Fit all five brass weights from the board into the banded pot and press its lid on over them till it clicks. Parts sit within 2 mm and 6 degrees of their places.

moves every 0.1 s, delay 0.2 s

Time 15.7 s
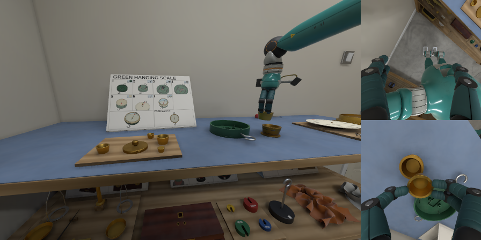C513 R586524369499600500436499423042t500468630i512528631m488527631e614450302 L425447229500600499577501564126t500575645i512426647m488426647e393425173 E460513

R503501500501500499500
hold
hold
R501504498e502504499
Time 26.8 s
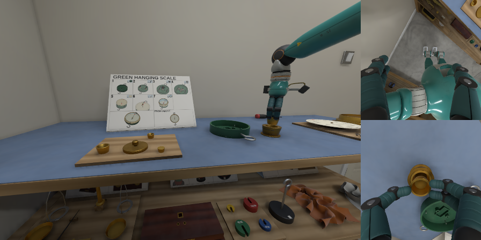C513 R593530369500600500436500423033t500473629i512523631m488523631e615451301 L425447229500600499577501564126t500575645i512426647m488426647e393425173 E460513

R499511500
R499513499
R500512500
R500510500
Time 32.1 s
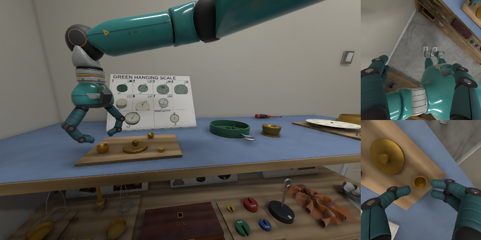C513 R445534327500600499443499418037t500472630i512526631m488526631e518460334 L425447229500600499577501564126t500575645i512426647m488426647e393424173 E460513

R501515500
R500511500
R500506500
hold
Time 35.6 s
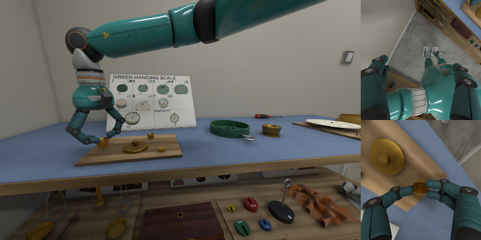C513 R445535327500600500443500418024t500477630i512518631m488518630e517461334 L425447229500600499577501564126t500575645i512426647m488426647e393424173 E460513

hold
hold
R503490501e504492500
R508480502e510485501
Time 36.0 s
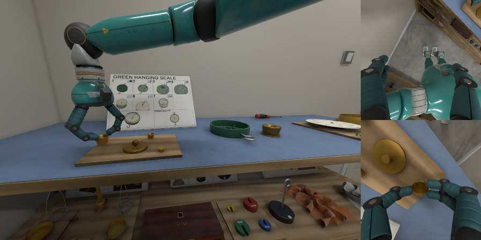C513 R445534327500600500443500418024t500477630i512518631m488518630e518460334 L425447229500600499577501564126t500575645i512426647m488426647e393425173 E460513

R522479507
R538487511
R548491514
R551495515
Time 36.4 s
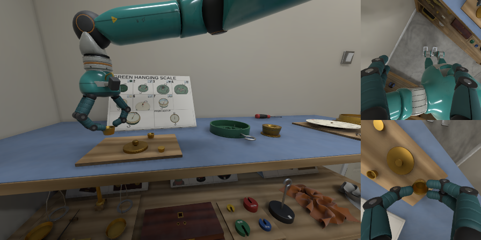C513 R452527329500600500443501418024t500477630i512518631m488518630e523455335 L425447229500600499577501564126t500575645i512426647m488426647e393425173 E460513

R552498515
R551499515
R552500515
R552500515e550495493
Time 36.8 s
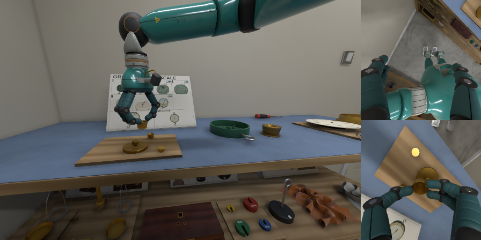C513 R474525335500600500443500418024t500477630i512518631m488518630e545453338 L425447229500600499577501564126t500575645i512426647m488426647e393424173 E460513

R552500514
R552500514
R551500515
R552500515
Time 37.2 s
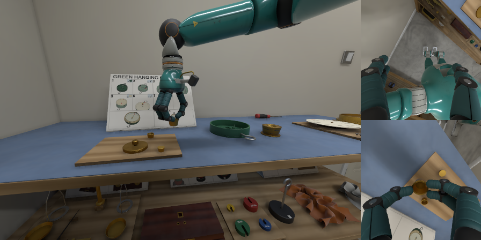C513 R497525342500600500443500418024t500477630i512518631m488518630e567451336 L425447229500600499577501564126t500575645i512426647m488426647e393424173 E460513

R552499515
R553500515
R552500514
R552500514
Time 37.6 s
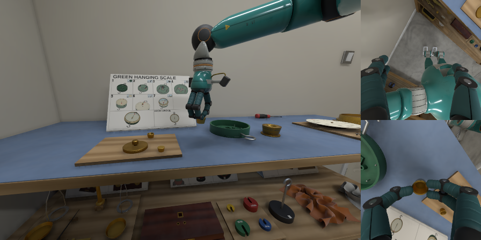C513 R519525348500600500443500418024t500477630i512518631m488518630e587451328 L425447229500600499577501564126t500575645i512426647m488426647e393424173 E460513

R552500514
R552500515
R552500515
R552500514e520500477
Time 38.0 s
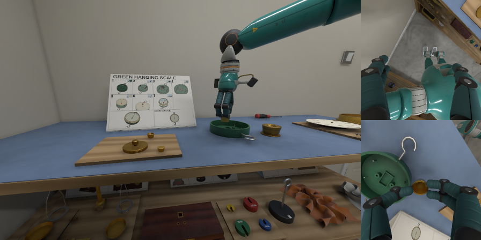C513 R542525354500600500443500418024t500477630i512518631m488518630e602451317 L425447229500600499577501564126t500575645i512426647m488426647e393424173 E460513

R553500514e518500478
R552500514e514501482
R553501514
R551502514
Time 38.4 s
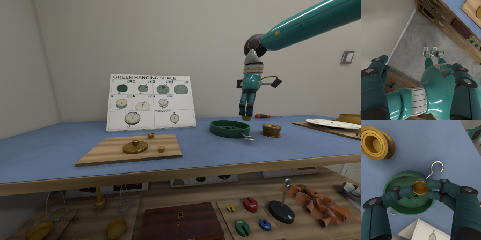C513 R564525361499600500443500418024t500477630i512518631m488518630e611450306 L425447229500600499577501564126t500575645i512426647m488426647e393425173 E460513

R548504513
R542507512
R530511509
R518513505e500504502
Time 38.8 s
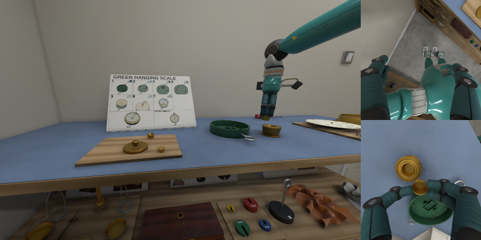C513 R586527367499600500443500418024t500477630i512518631m488518630e614450301 L425447229500600499577501564126t500575645i512426647m488426647e393425173 E460513

R507509502
R502503501
hold
hold
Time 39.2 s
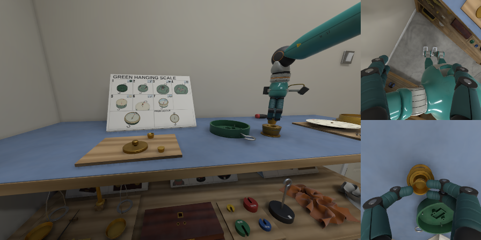C513 R592531369500600500443500418024t500477630i512518631m488518630e615451301 L425447229500600499577501564126t500575645i512426647m488426647e393425173 E460513

R500504499
R500509499
R500511500
R500510500
R500508500
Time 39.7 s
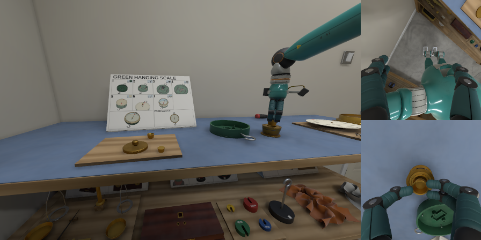C513 R593533369500600501443500418024t500477630i512518631m488518630e614451301 L425447229500600499577501564126t500575645i512426647m488426647e393425173 E460513

R499506500
R499503500
hold
Rt500506497i500496499
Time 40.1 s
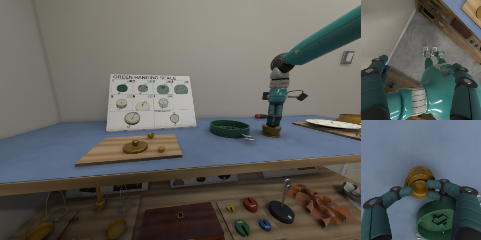C513 R592537369500600500443500418024t500477630i512518631m488518630e614451302 L425447229500600499577501564126t500575645i512426647m488426647e393425173 E460513

hold
Rt500504498i500497500m500497499
R500500500t500501499i500499499m500499499
Rt500499500i500501500m500501500
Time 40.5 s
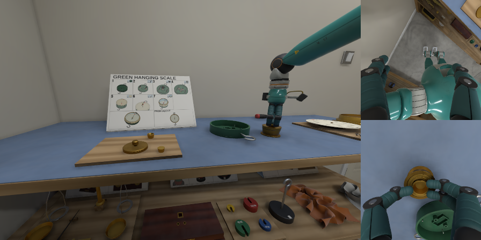C513 R592537369500600500443500418024t500477630i512518631m488518630e614451303 L425447229500600499577501564126t500575645i512426647m488426647e393425173 E460513

Rt500497500i500502499m500502500
Rt500496500i500504500m500504500
Rt500498500i500505500m500504500
Rt500501500
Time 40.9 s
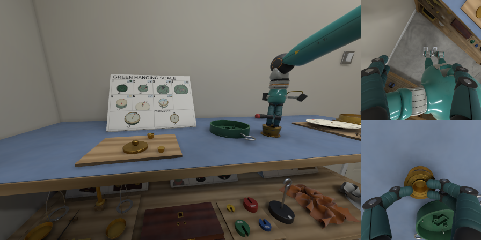C513 R592537369500600500443500418025t500476629i512518631m488519630e614451303 L425447229500600499577501564126t500575645i512426647m488426647e393425173 E460513

Ri500502500
R500498500m500501500
R499488500
R495477499
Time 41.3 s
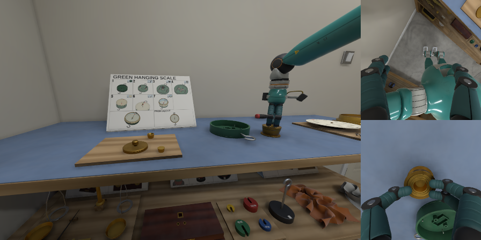C513 R592537369500600500443500418030t500475629i512523631m488522631e614451303 L425447229500600499577501564126t500575645i512426647m488426647e393425173 E460513

R479475497
R461480495
R449487494499501500500e493502512
R445493494e489503517
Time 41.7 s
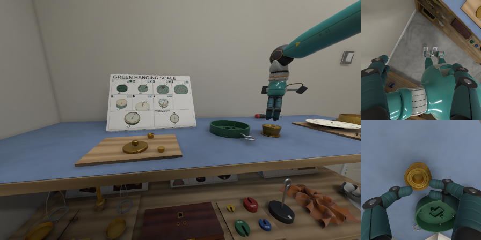C513 R589529368500600501443500418030t500476629i512523631m488523631e614450301 L425447229500600499577501564126t500575645i512426647m488426647e393425173 E460513

R444497494500501500500e485501521
R443500493500501500500e482500523
R443500494500502501500e479501525
R443501493
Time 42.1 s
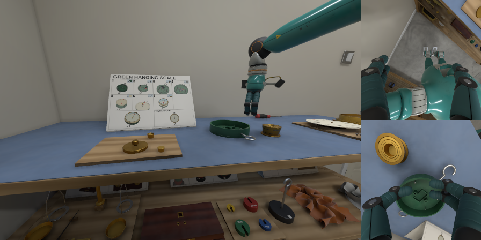C513 R569525366500600500442500418030t500476629i512523631m488523631e610450308 L425447229500600499577501564126t500575645i512426647m488426647e393424173 E460513

R443499494500501500500
R443500494500501500500
R444500493
R444500493500501501500e464500524
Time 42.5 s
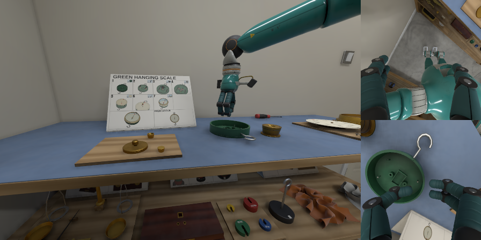C513 R541525362500600500440500420030t500476629i512523631m488523631e599451319 L425447229500600499577501564126t500575645i512426647m488426647e393424173 E460513

R443500494500502501500e460499523
R443500494e455500522
R443500493500501500500
R443500492
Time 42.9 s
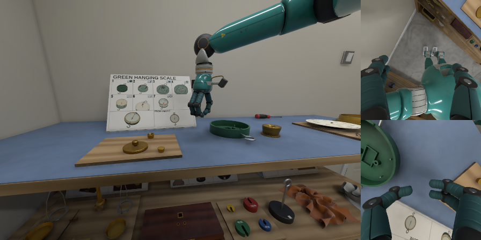C513 R516525359500600500439500421030t500476629i512523631m488523631e583452330 L425447229499600499577501564126t500575645i512426647m488426647e393424173 E460513

R444502492500501501500
R445505493
R448510494500501500500
R455514495
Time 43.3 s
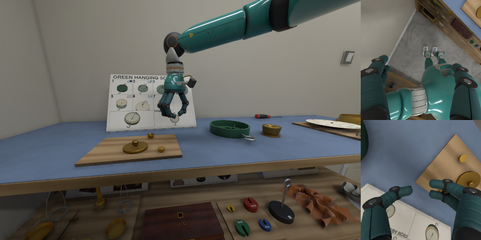C513 R492526356500600500438500422030t500476629i512523631m488523631e563453337 L425447229499600499577501564126t500575645i512426647m488426647e393425173 E460513

R471519496
R487520498e485507501
R496513500
R499504500
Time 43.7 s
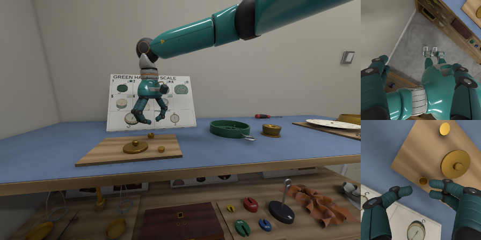C513 R474531354501600499437500423030t500476629i512523631m488523631e545457339 L425447229500600499577501564126t500575645i512426647m488426647e393425173 E460513

hold
R500500500
R500501500
R499508500
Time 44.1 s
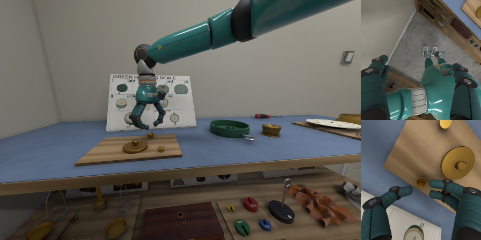C513 R472535354500600500437500423030t500476629i512523631m488523631e543458340 L425447229500600499577501564126t500575645i512426647m488426647e393424173 E460513

R499516500
R499517501501500501500
R500513501
R501507500
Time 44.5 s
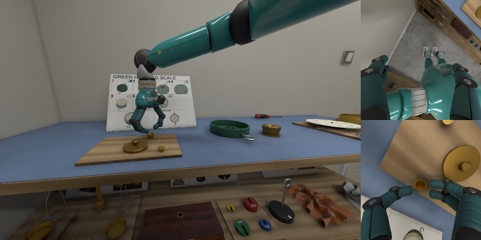C513 R472539354500600500437500422030t500476629i512523631m488523631e542460340 L425447229500600499577501564126t500575645i512426647m488426647e393424173 E460513

hold
R500500500
hold
Rt500504500i500496500m500496500
Rt500505500i500495500m500495500
R500499500i500495500m500495500
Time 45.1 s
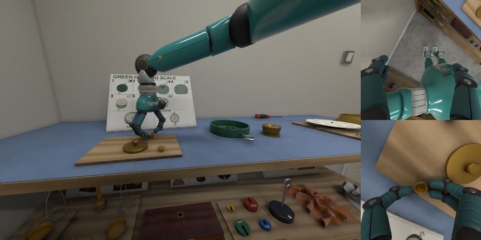C513 R472541354499600500437500423030t500476629i512523631m488523631e542461340 L425447229500600499577501564126t500575645i512426647m488426647e393424173 E460513

Rt500503500i500495500m500495500
Rt500502500i500495500m500495500
Rt500503500i500495500m500495500
Rt500503500i500495500m500495500
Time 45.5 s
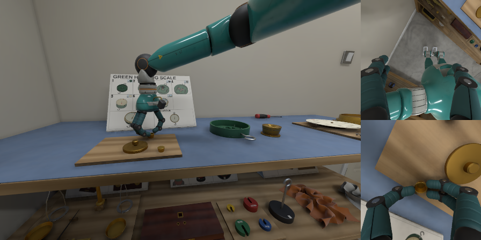C513 R472541354499600501437500422019t500481630i512517631m488517631e542461340 L425447229500600499577501564126t500575645i512426647m488426647e393424173 E460513

Rt500500499i500499499m500499499
Rt500503498i500497498m500498498
Rt500505496i500496497m500496497
hold
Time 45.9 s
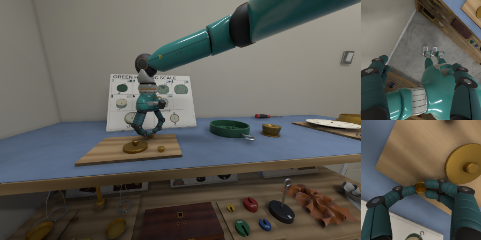C513 R472541354499600501437500422017t500481630i512515631m488515631e542461340 L425447229500600499577501564126t500575645i512426647m488426647e393424173 E460513

Rt500507497i500494498m500495498
hold
hold
Rt500506497i500494497
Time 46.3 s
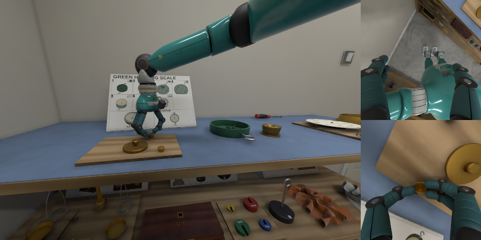C513 R472541354499600501437500422017t500481630i512515631m488515631e542461340 L425447229500600499577501564126t500575645i512426647m488426647e393424173 E460513

hold
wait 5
R500499500
R500498500
R500495500
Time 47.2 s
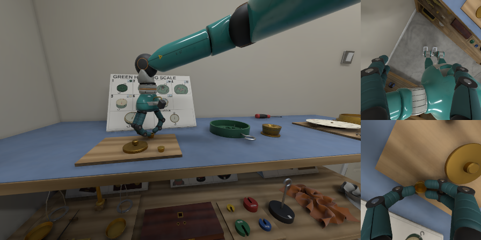C513 R472541354499600501437500422017t500481630i512515631m488515631e542461340 L425447229500600499577501564126t500575645i512426647m488426647e393424173 E460513

R500492500
R500489500
R500488500
R500489500
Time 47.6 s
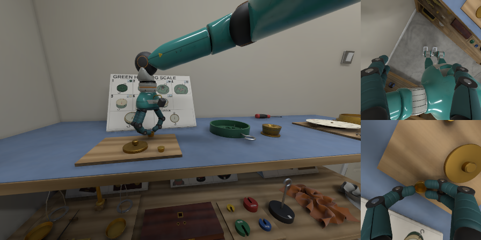C513 R472539354499600501437500423017t500481630i512515631m488515631e543460340 L425447229500600499577501564126t500575645i512426647m488426647e393424173 E460513

R500492500
hold
hold
R500500500
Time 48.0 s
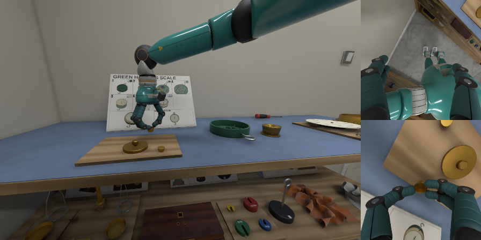C513 R472535354499600501437500422017t500481630i512515631m488515631e543458340 L425447229500600499577501564126t500575645i512426647m488426647e393424173 E460513

hold
R500498500
R503489500
R509480501
R524480503
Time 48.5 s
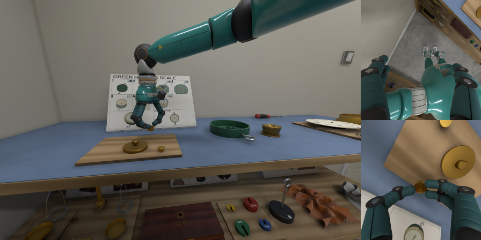C513 R472534354500600500437500422017t500481630i512515631m488515631e543458340 L425447229500600499577501564126t500575645i512426647m488426647e393424173 E460513

R541486505
R551492507
R554496507499500499500e546493491
R555498507e547494488
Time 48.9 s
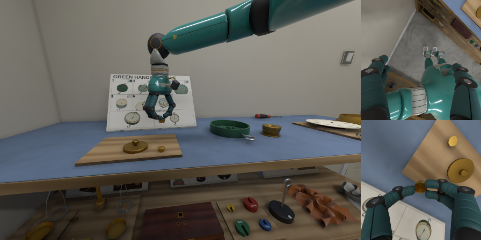C513 R485526356499600501437500422017t500481630i512515631m488515631e554454339 L425447229500600499577501564126t500575645i512426647m488426647e393424173 E460513

R555499506e547496485
R555500506e544497483
R556501507
R555500507
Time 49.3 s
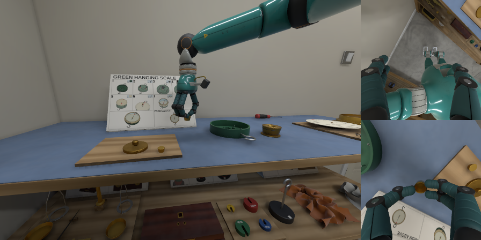C513 R509526358500600500437500422017t500481630i512515631m488515631e575452334 L425447229500600499577501564126t500575645i512426647m488426647e393424173 E460513

R555500507
R555500507
R555500507
R555500507
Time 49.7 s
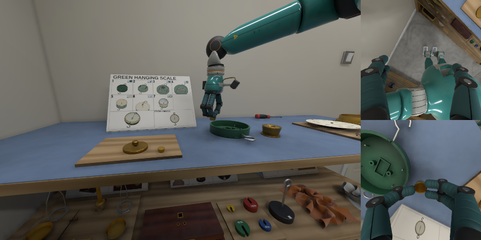C513 R533526362500600500437500422017t500481630i512515631m488515631e593452324 L425447229500600499577501564126t500575645i512426647m488426647e393425173 E460513

R556500506
R555500506
R554500506499500499500e519502478
R555501507
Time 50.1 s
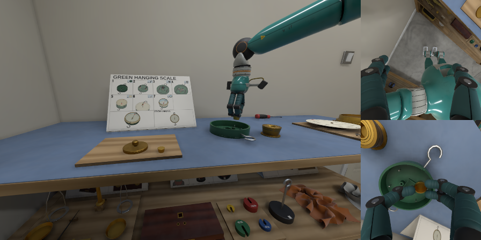C513 R556526364500600500437500422017t500481630i512515631m488515631e605451313 L425447229500600499577501564126t500575645i512426647m488426647e393425173 E460513

R554502507
R552504506
R546506505
R533511504
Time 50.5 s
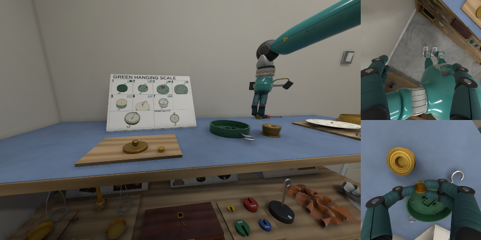C513 R580527367500600499437499423017t500481630i512515631m488515631e612451304 L425447229500600499577501564126t500575645i512426647m488426647e393425173 E460513

R520514502
R508509501
hold
hold
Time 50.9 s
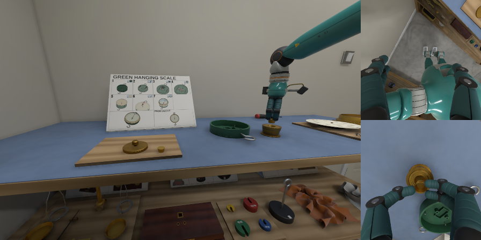C513 R593531369500600499437499423017t500481630i512515631m488515631e614450302 L425447229500600499577501564126t500575645i512426647m488426647e393425173 E460513

R499506500
R500512501
R500513500
R500510500
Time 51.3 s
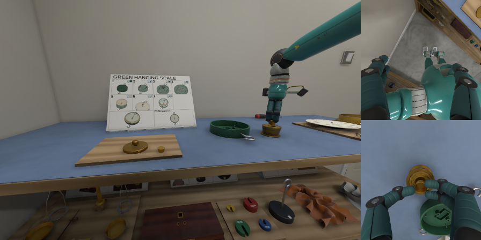C513 R592533369500600499437500423017t500481630i512515631m488515631e614450302 L425447229500600499577501564126t500575645i512426647m488426647e393425173 E460513

hold
hold
R500500500
hold
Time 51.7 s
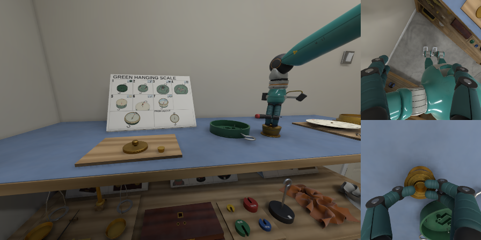C513 R592537369500600499437500423017t500481630i512515631m488515631e613450303 L425447229500600499577501564126t500575645i512426647m488426647e393425173 E460513

Rt500505497i500495497m500496498
Rt500502499i500498499m500499499
Rt500499500i500501500m500501500
Rt500498500i500502500m500502500
Rt500496500i500504500m500504500
Rt500497500i500505500m500504500
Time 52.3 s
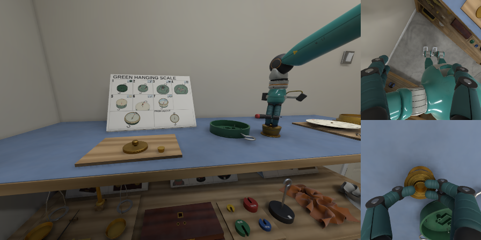C513 R592537369500600499437500423017t500481630i512515631m488515631e613450303 L425447229500600499577501564126t500575645i512426647m488426647e393425173 E460513

Rt500499500
Rt500501500
R500498500i500500499
R500488500e504502495
